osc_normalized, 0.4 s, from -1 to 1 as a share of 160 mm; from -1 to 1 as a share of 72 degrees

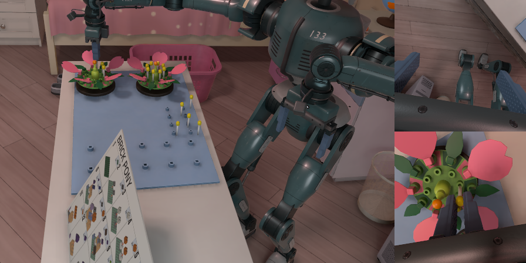R 469 -578 118, 0 0 -100, -68 -74 0, 11. L 409 252 257, 0 0 -100, 0 -100 0, 110. Base. Camera 1157 624 858, -57 -55 -61, -74 66 10

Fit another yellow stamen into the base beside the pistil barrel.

[0.000, 0.001, -0.062, 0.000, 0.000, 0.000, 1.00, 0.000, 0.000, 0.000, 0.000, 0.000, 0.000, -1.00, 0.000, 0.000, 0.000]
